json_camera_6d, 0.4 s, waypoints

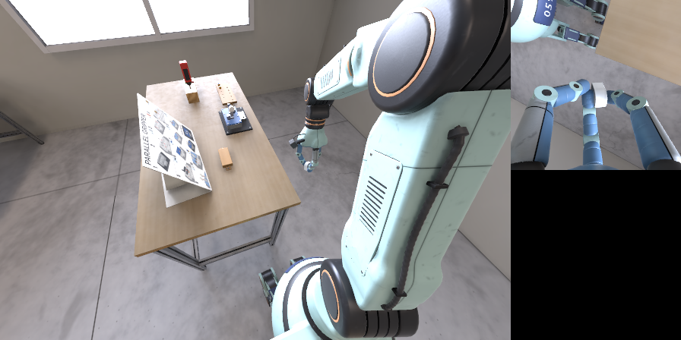R 194 -15 625, 4 83 55, -8 -55 83, 16, tips 0 -18 147, 0 19 146, -8 -8 144. Base. Camera 658, 0 -58 -81
{"arm": {"position": [0.194, -0.015, 0.625], "rotation": [-0.996, 0.078, -0.043, -0.079, -0.550, 0.831], "gripper": 0.016, "thumb": [0.000, -0.018, 0.147], "index": [0.000, 0.019, 0.146], "middle": [-0.008, -0.008, 0.144]}, "base": [0.000, 0.000, 0.000]}

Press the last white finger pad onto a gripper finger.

{"arm": {"position": [0.105, 0.011, 0.658], "rotation": [-0.912, 0.151, 0.381, 0.182, -0.683, 0.707], "gripper": 0.001, "thumb": [0.000, -0.017, 0.146], "index": [-0.015, 0.004, 0.135], "middle": [0.004, 0.000, 0.141]}, "base": [0.000, 0.000, 0.000]}
